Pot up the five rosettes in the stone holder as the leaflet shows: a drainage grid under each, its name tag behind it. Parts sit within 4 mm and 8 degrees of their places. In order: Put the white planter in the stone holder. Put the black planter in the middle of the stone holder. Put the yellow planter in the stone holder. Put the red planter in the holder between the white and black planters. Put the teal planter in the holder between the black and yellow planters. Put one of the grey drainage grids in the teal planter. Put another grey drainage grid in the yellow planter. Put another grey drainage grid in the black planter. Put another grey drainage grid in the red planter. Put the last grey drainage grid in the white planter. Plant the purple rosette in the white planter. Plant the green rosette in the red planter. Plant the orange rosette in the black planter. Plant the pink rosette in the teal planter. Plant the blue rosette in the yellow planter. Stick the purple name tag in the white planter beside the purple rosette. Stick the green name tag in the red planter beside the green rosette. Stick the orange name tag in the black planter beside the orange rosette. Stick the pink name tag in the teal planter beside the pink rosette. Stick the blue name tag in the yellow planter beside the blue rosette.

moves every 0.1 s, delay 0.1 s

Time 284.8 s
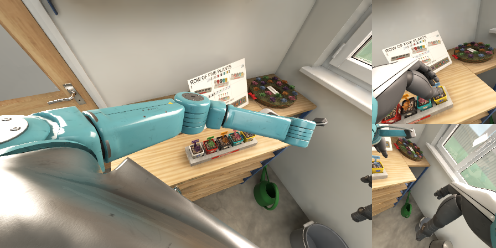C552 R607591266500600500577500564096t515488623i521606624m504606625e613581193 L585611338543588522537505407016t516468625i521438625m504438625e502565312 E532552

hold
hold
hold
hold
hold
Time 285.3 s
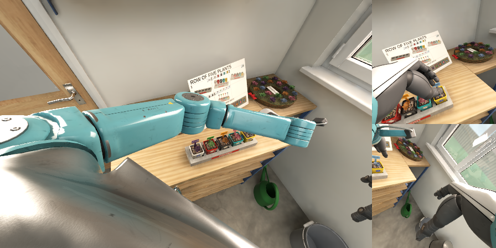C552 R607591266500600500577500564096t515488623i521606624m504606625e613581193 L585611338543588522537505407016t516468625i521438625m504438625e502565312 E532552

done
